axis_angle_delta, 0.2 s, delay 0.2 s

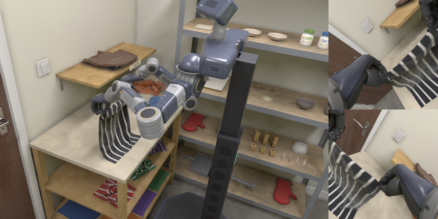R 498 37 1103, 17 4 -98, 96 21 18, 0, tips 14 41 124, 22 50 125, 6 44 123, -13 47 122, -27 49 109. L 497 263 1101, 16 -4 -99, -96 24 -17, 0, tips 15 -43 122, 21 -56 125, 5 -56 124, -12 -52 122, -28 -55 109. Base. Camera -208 1265 1837, 30 -81 -50, -92 -39 7

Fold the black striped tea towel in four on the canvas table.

right position: 3.7 -0.7 -3.3; rotation: 0.25 -0.96 -0.14 3.5; thumb: 0.6 3.6 -2.0; index: -0.4 -2.3 -1.2; middle: -0.1 -0.7 -0.4; ring: 0.0 0.0 0.0; little: 0.0 0.0 0.0
left position: 3.9 -0.7 -3.4; rotation: -0.18 -0.96 -0.19 3.1; thumb: 0.0 -0.3 -0.2; index: 0.0 0.3 -0.1; middle: 0.0 0.0 0.0; ring: 0.0 -0.1 0.0; little: 0.0 0.0 0.0
base: 0.0 0.0 0.0
